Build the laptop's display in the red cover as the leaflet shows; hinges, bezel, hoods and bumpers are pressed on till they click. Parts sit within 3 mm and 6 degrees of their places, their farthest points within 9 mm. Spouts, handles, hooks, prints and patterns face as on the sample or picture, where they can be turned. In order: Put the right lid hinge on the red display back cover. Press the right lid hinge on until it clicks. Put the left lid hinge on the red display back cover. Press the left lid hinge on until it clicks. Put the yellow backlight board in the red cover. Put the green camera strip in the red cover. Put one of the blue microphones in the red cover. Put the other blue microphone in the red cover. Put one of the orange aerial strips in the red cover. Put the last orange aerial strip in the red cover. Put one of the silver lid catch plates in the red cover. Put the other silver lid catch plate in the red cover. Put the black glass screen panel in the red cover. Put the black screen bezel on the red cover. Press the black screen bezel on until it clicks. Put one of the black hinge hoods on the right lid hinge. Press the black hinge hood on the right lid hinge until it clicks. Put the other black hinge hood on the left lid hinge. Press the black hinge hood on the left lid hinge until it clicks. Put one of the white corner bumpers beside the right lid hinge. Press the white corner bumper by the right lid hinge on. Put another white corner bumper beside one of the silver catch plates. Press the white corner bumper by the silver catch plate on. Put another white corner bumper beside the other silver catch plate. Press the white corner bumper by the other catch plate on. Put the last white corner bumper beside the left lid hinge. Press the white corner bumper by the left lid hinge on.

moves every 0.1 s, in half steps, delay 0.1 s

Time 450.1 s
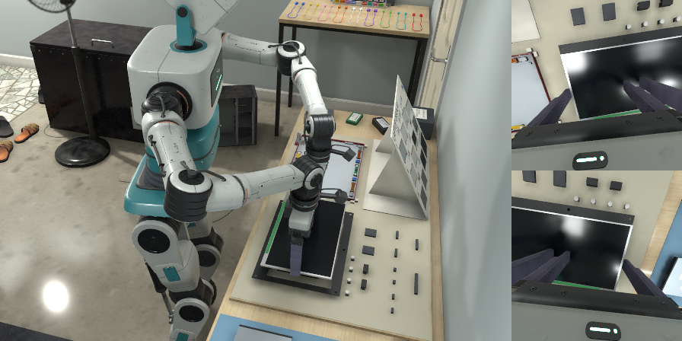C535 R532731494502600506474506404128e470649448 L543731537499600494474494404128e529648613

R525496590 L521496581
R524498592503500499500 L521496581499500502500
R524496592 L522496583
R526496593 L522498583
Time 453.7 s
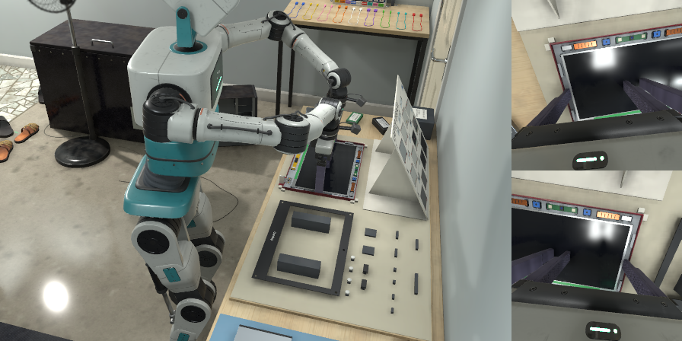C535 R557743589502600506474506404128e523659520 L569743632498600494474494404128e520650687

R502498501 L498498499
R501496498 L499496502
R499486497 L499486502
R499474497 L500472500
R498450495e502466492 L499452497e496472503
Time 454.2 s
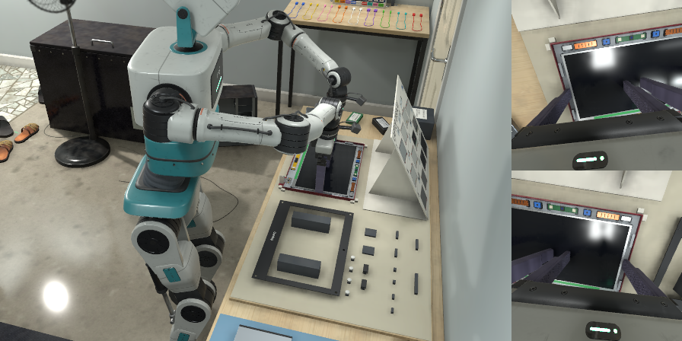C535 R557742589502600507474507404128e523658519 L569742633498600493474493404128e519650687

R495436488499500502460 L498436492500500500460
R487450454499500502460 L491448467501500498460
R477474418499500502460 L482474442503500499460
R475490401 L481490427
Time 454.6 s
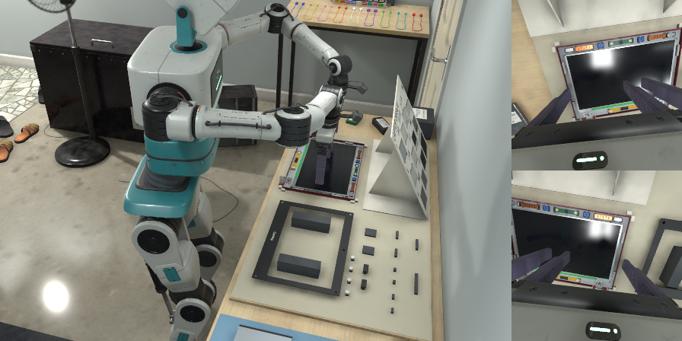C535 R556731585502600506474506404128e523651513 L568731630499600493474493404128e519644687

R471498397497500501460 L479498426502500501460
R470502398496500503460 L478502428502500501460
R471502397496500503460 L479502426500500500460
R471502397497500501477 L480502425500500500473
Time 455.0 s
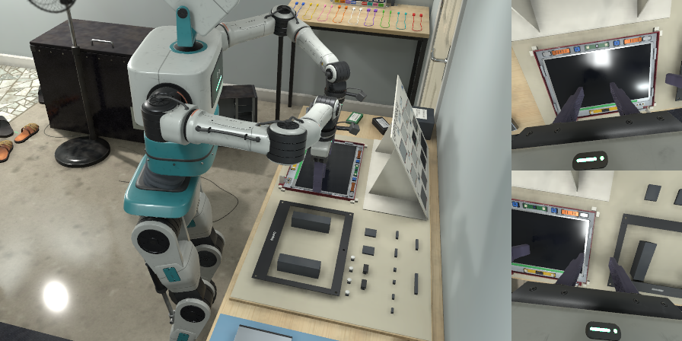C535 R550729562502600506474506404050e517648492 L563730613499600495474495404054e525643678

R471502397497500501500 L480502425e522492444
R473502398 L481500427501500498500e521494443
R473502398496500503500 L481500427e518496439
R470502398e436494434 L478502428502500501500e515500440
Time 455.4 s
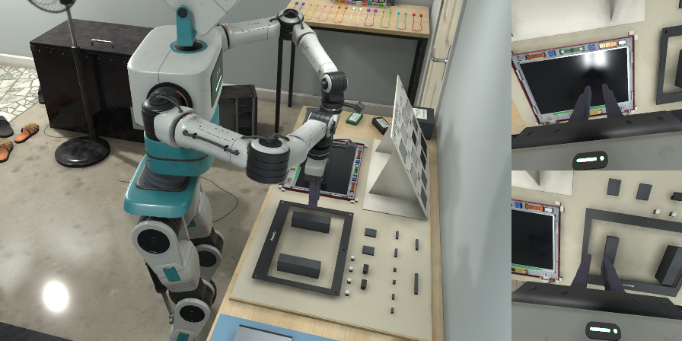C535 R544730539502600504474505404027e506647472 L559730597499600496474496404027e530642666

R470502398e430490438 L479500426
R473500398497500501500e427496443 L479500426501500498500
R473502398 L479502426
R470502398496500503500 L481500427501500498500
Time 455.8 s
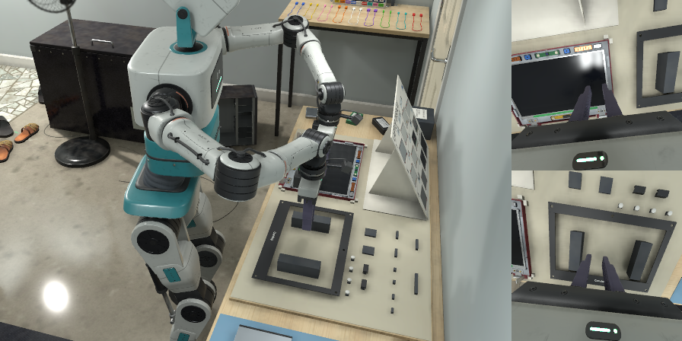C535 R538730516501600503474503404027e490646458 L555730581499600498474498404027e533643651

R470502398 L479502426
R473500398 L479502426
R473502398497500501500 L478502428502500501500
R473508405 L481506432
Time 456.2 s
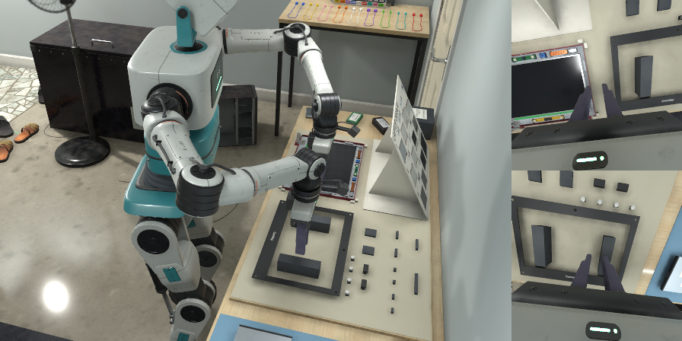C535 R531730494501600502474502404027e472648448 L550731564500600499474499403027e534644636

R476516416497500501500 L484514438501500498500
R486526447 L491526463
R496532479 L498534487
R499526497 L501528498
